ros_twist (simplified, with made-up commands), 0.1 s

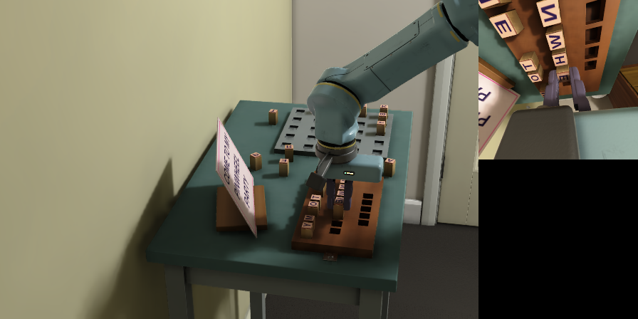R 538 239 868, 0 1 -100, -100 -1 0, 16. Camera 405 1307 1516, 24 -85 -47, -97 -25 -4

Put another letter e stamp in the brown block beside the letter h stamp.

twist: {linear: {x: 0.002, y: 0.003, z: -0.090}, angular: {x: 0.00, y: 0.00, z: 0.00}}
gripper: {position: 0.006}
